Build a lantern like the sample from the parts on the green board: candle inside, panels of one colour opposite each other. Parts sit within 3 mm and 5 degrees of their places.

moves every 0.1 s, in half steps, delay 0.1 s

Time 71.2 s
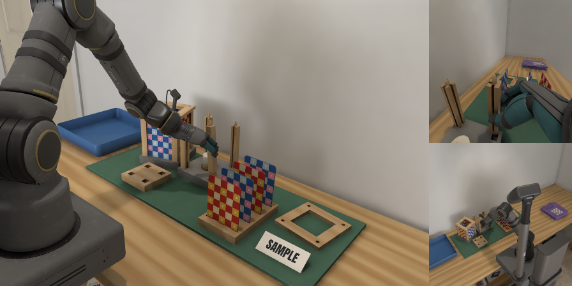C524 R501608483549574546569499428015t512525605i518551606m504553605e435516434

R502506500495500511500
R502508500
R502510500
R502512499
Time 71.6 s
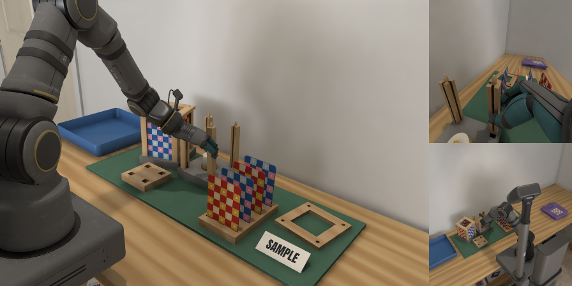C524 R501609483546577545569501428015t512525605i518551606m504553605e436516434

R500512498t501507498i500497498
R500512498
R500512500
R502498500
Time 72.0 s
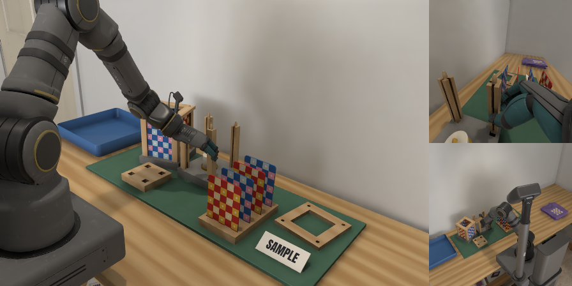C524 R501611483546577545569501428014t513525605i518551605m504553605e437517434

hold
hold
hold
hold
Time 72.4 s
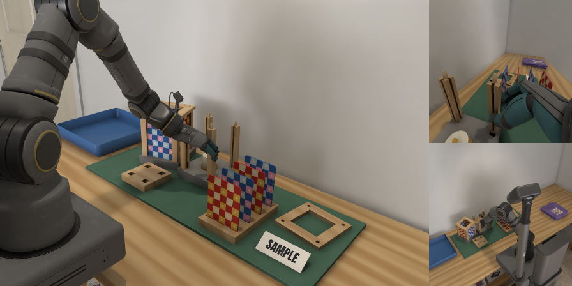C524 R501611483545577544569501428015t513525605i518551605m504553605e437517434

hold
R500492498
R500484498
hold
hold
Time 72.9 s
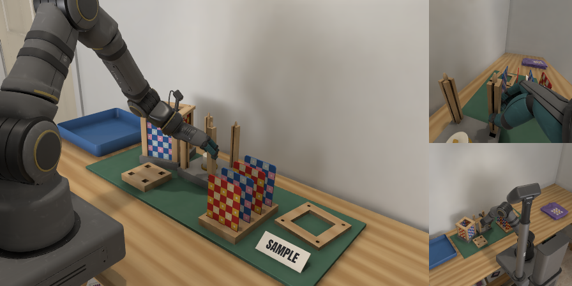C524 R501609483545577545569501428015t513525605i518551605m504553605e437516434

hold
hold
R502498500
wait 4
R500502498504500501500
R500506498509500504500
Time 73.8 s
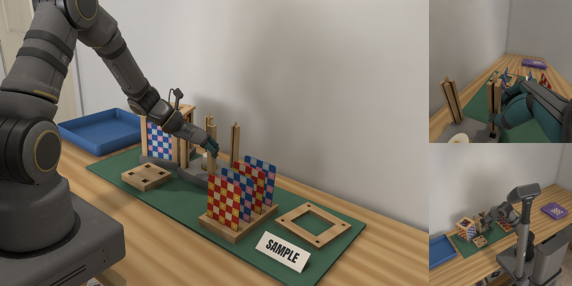C524 R501608483545577544569501428015t513525605i518551605m504553605e437516433

R502508499511500505500t501507499
R502508499
R502510499
R502510499
